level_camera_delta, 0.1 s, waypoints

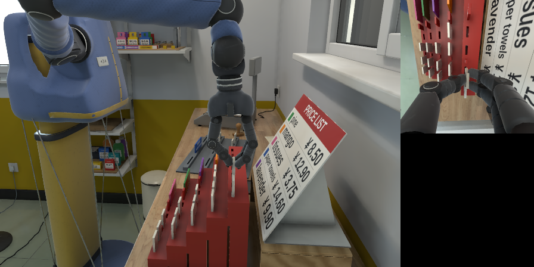R 82 315 784, 7 100 -1, 99 -7 -9, 0, tips 0 -11 176, 15 10 178, -15 12 177. Base. Camera 586, 0 30 95, 100 1 0

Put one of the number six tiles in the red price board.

R500504500499499500500t500526486i500479489m500483492 B500500500
